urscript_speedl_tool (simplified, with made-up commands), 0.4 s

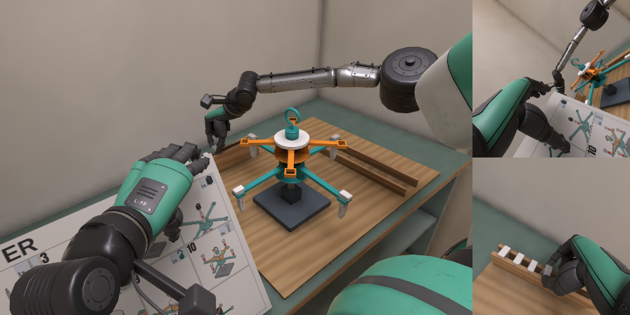R -104 469 735, -16 98 -12, -59 0 81, 9, tips 15 28 124, 16 61 125, 6 44 70, -10 40 62, -21 39 56. L -99 299 334, 1 74 67, -38 62 -69, 96, tips 15 12 123, 21 -106 124, 4 -106 125, -13 -107 122, -28 -104 102. Base. Camera 565, -5 57 82, 100 9 0

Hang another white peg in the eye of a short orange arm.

right: speedl(in_tool([0.024, 0.000, -0.115, 0.00, 0.00, 0.00]), a=5)
right: rq_move(255)
right: set_thumb([0.000, 0.000, 0.000])
right: set_index([0.000, 0.000, 0.000])
right: set_middle([0.000, 0.000, -0.006])
right: set_ring([0.000, 0.002, -0.006])
right: set_little([-0.002, 0.000, -0.003])
left: speedl(in_tool([0.000, 0.000, 0.000, 0.00, 0.00, 0.00]), a=5)
left: rq_move(0)
left: set_thumb([0.000, 0.000, 0.000])
left: set_index([0.000, 0.000, 0.000])
left: set_middle([0.000, 0.000, 0.000])
left: set_ring([0.000, 0.000, 0.000])
left: set_little([0.000, 0.000, 0.000])
set_base([0.000, 0.000, 0.000])
